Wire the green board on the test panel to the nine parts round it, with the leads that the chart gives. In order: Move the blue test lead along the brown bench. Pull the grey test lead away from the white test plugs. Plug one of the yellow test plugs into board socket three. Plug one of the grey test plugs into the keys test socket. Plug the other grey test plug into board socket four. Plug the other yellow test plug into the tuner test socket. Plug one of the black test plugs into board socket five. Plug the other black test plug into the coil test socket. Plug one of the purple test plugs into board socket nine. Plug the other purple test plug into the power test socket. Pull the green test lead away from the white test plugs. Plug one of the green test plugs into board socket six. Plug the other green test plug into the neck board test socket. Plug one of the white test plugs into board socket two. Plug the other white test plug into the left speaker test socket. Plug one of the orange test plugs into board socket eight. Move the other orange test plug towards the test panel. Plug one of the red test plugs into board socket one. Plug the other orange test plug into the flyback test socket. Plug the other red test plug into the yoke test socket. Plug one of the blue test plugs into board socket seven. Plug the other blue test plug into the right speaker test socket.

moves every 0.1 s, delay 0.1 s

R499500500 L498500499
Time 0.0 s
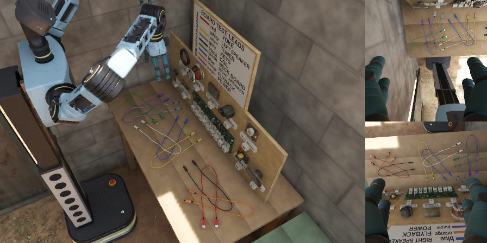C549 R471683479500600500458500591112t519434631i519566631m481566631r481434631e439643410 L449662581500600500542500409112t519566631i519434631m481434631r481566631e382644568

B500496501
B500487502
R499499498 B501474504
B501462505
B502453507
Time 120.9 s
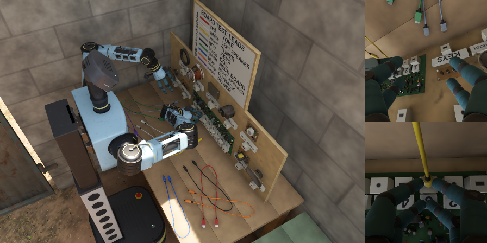C549 R517811531574557537455500590011t518489631i519516630m481508630r481492630e501748445 L477782565547588498504500600065t519541631i519460631m481459631r481541631e375736576

R494502498501498498500t500495500i500503501m500508501r500493501
R494503498501498498500i500498500
Ri500495500
hold
Rr500499500
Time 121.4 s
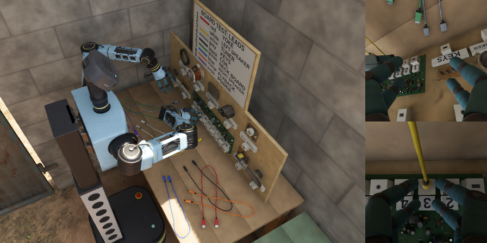C549 R515812531574555539454500589022t518482631i519520631m481517631r481484631e500749445 L477782565547588498504500600065t519541631i519460631m481459631r481541631e375735576

Ri500499500
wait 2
R500499499500499500500t500506500i500495500m500494500r500505500
R500498499
R500498499500498500500t500506500i500495500r500505500
R500498499t500506500i500495500m500494500r500505500
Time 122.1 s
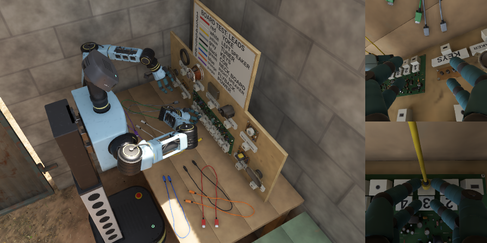C549 R515812531574555540453500588013t518486631i519515631m481514631r481486631e500749445 L477782565547588498504500600065t519541631i519460631m481459631r481541631e375735576

Rt500501500i500499500m500494500r500505500
Rt500500499m500494500r500505500
Ri500500499m500495500r500505500
Rt500503499i500497499m500499499r500501500
Rt500513495i500481492m500484491r500515492
Rt500523488i500467481m500470479r500529480
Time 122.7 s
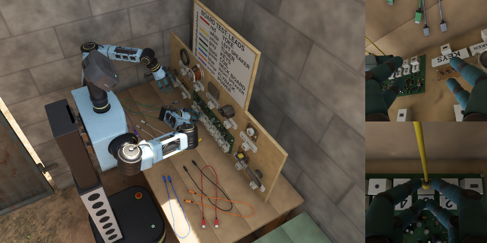C549 R515812531573555540452500588011t518487631i519514631m481506632r481492632e501748445 L477782565547588498504500600065t519541631i519460631m481459631r481541631e375735576

Rt500528482i500459470m500463469r500537469
R500498498500501500500m500464470r500536471e499497502
R500498498500502500500t500526484e498498503
R501497499m500465471e498498503
R504498500500502499500e498499502
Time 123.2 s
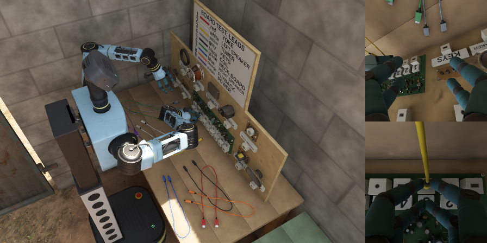C549 R516812531574555540452500588006t518491630i519512631m481504630r481495630e501748445 L477782565547588498504500600065t519541631i519460631m481459631r481541631e375735576

R506498501
R508499502
R511499503
R512500503
R512500502501500500500
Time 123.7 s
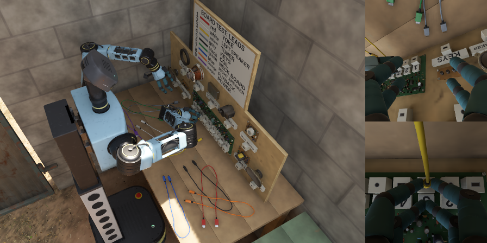C549 R516811531574555539453500588006t519491630i519512631m481504630r481495630e500748446 L476782565547588498504500600065t519541631i519460631m481459631r481541631e375735576

R511500503
R507499502
R504499501
R501499499
R499499498
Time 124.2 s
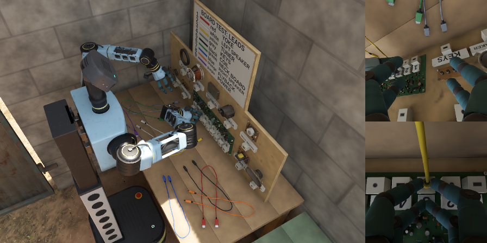C549 R517811532573555539453500588006t519491630i519512631m481504630r481495630e500748446 L476782565547588498504500600065t519541631i519460631m481459631r481541631e375735576

R497499497
R497499497
R497499497
R497499497500500499500
hold
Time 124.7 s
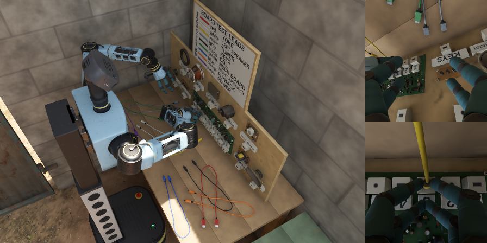C549 R517811532574555539453500588006t518490630i519512631m481504630r481495630e500748445 L477782565547588498504500600065t519541631i519460631m481459631r481541631e375735576

hold
hold
R499499498
hold
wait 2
R498499498t500516492i500473484m500476484r500523485 L499503500500499501500t500491500i500510500m500509500r500490500
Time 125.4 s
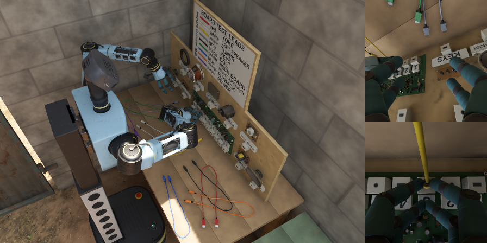C549 R517812532574554539453500588006t518491630i519512631m481504630r481495630e500748445 L477782565547588498504500600065t519541631i519460631m481459631r481541631e375735576

R497499497t500503499i500495498m500496498r500504498 L499508502500497502500t500498500i500504500m500504500r500496500
Rt500498500i500502500m500502500r500498500 L499518506500494503500t500494499i500510499m500510499r500490499
R496499497t500496500i500503500m500505500r500495500 L499528509500491505500t500495500i500505500m500505500r500495500
R494497496t500492500i500507500m500512500r500489500 L498539514500488507500t500495500i500505500m500505500r500495500
R492495495t500481500i500517499m500521500r500481500 L498546516500486508500t500499500i500501500m500501500r500499500
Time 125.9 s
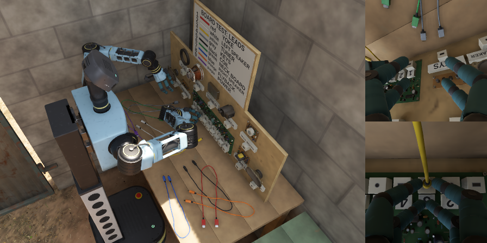C549 R516811531574554539453500588013t518487630i519516631m481507630r481491630e500748445 L476788567544590501497501600048t519533631i519469631m481468631r481532631e376736576

R486491491t500486501i500513500m500519501r500483501 L498546517500486508500t500495499i500508499m500508499r500492499
R480488486i500508500 L498542515500487508500t500499500i500501500m500501500r500499500
R479484476500499501500i500501500 L497532512500489506500t500495499i500506499m500507499r500493499
R482482467499498502500 L498523508500492504500t500500501i500497501m500498501r500503501
R492481456498496504500e524481467 L498513504
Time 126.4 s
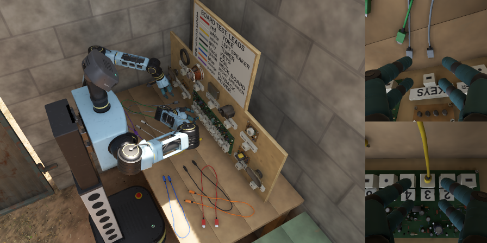C549 R511808528574555539453500588041t518472631i519528631m481527631r481473631e502747444 L476804573534594506481500598041t519530631i519473630m481472631r481527631e381741577

R502482447497494505500e528476455
R511482439496492506500 Lm500498500r500502500
R517483435495492507500
R520483432495491507500
R522484431494491507500e514471416 Le501502500
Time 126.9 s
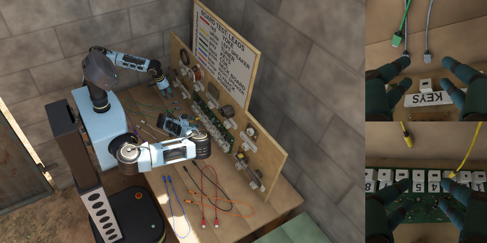C549 R511801506565562544444500583040t518472631i519528631m481528631r481472631e512738425 L475807575532594507478500597043t519530631i519470631m481470631r481530631e382742577

R522484431494491507500e505470411
R522484431494491507500
R523484433494491508500
R525484435494491508500
R528483436494491507500e464494412
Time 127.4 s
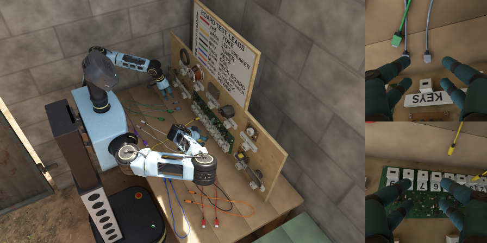C549 R519796482555570546435501576040t518472631i519528631m481528631r481472631e514727391 L475807575532594507478500597044t519530631i519470631m481470631r481530631e382742577

R529483436494491507500e456503417
R527483434494491506500e448515422
R522484431494491506500e441522430
R517484429494491506500
R512484428493491506500
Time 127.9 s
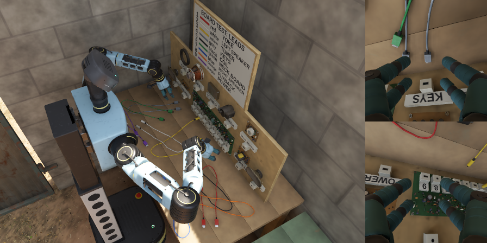C549 R529790457542579545426501568040t518472631i519528631m481528631r481472631e497729358 L475807575532594507478500597044t519530631i519470631m481470631r481530631e382742577

R512484430493491506500
R514484433493490506500
R516486439494491505500
R516487446494492504500e475512489
R512490457495494503500e484509494
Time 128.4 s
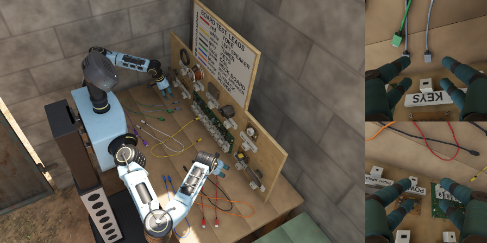C549 R535784428530586542418500557040t518472631i519528631m481528631r481472631e476737343 L475807575532594507478500597044t519530631i519470631m481470631r481530631e382742577

R508493469496496502500e491506497
R504495482e496503499
R502497491499499501500
hold
hold
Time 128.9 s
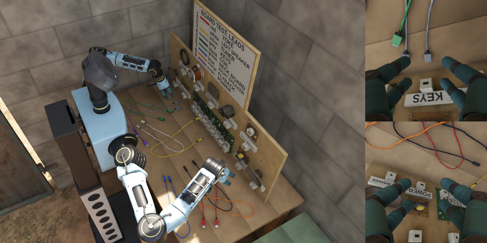C549 R538781418525588540415500553040t518472631i519528631m481528631r481472631e471739341 L476807575532594508478500597044t519530631i519470631m481470631r481530631e382743577

hold
hold
hold
hold
R499500501
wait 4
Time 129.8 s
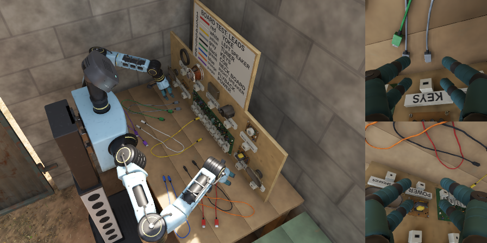C549 R538782418525588540415500553040t518472631i519528631m481528631r481472631e472739341 L476807575532594508478500597044t519530631i519470631m481470631r481530631e382743577

L500501500500500499500t500494500i500506500m500505500r500495500
L501502501501499496500
L503506502502499492500t500494500m500505500r500495500
L505509502504498487500t500495500i500505500m500505500r500495500
L507513503505498482500t500498500i500502500m500502500r500499500
L508516503505497479500t500495498i500507498m500507498r500493498
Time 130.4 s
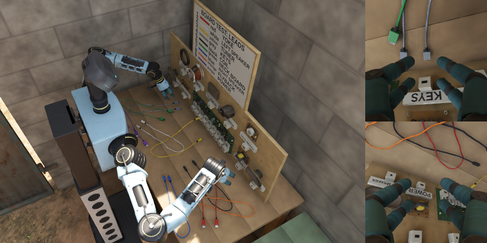C549 R538782418525588540415500553040t518472631i519528631m481528631r481472631e472739341 L477809575540591510476499597029t519522631i519477631m481476631r481524631e381743576

L509517504506497477500t500499500i500502500m500503500r500497500
L509518503506497476500m500502500
L510518502507498475500
L509519502507498476500
L508520500506499478500
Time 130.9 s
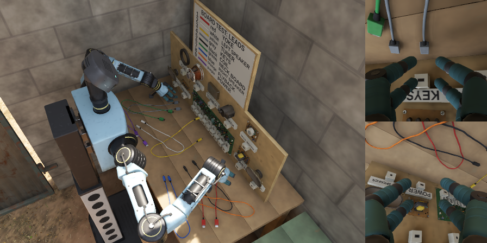C549 R538782418525588540415500553040t518472631i519528631m481528631r481472631e472739341 L481815578562576519472499596025t519521631i519479631m481479631r481521631e376745575

L507520500505499482500
L506518499503499486500
L504516500502499491500e505514497
L502512499
L501508500501500497500
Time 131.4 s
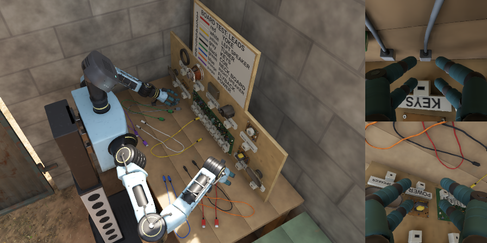C549 R538782418525588540415500553040t518472631i519528631m481528631r481472631e472739341 L485823578578558525470500595026t519521631i519479631m481479631r481521631e377751574

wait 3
L499500500
hold
hold
Lt500494500i500506500m500505500r500495500
hold
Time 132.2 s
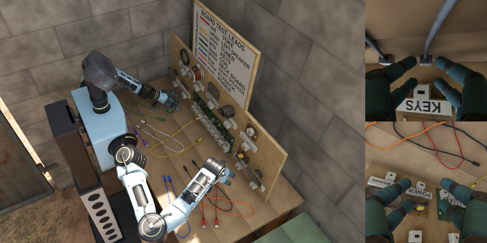C549 R538782418525588540415500553040t518472631i519528631m481528631r481472631e472739341 L485824578579556525470500595026t519521631i519479631m481479631r481521631e377753573

Lt500494500r500495500
Lt500494500i500506500m500505500r500495500
Lt500494500i500506500m500505500r500495500
Lt500499499i500501499m500505500r500495500
Li500501499m500505500r500495500
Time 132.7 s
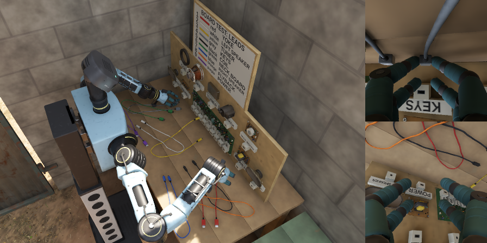C549 R538782418525588540415500553040t518472631i519528631m481528631r481472631e472739341 L485824578579556525470500595014t518514632i519484632m481486631r481514631e377753573

Lm500505500r500495500
Lm500505500r500495500
Lm500505500r500495500
Li500502500m500501500r500499500
Lt500489496i500518493m500515492r500485492
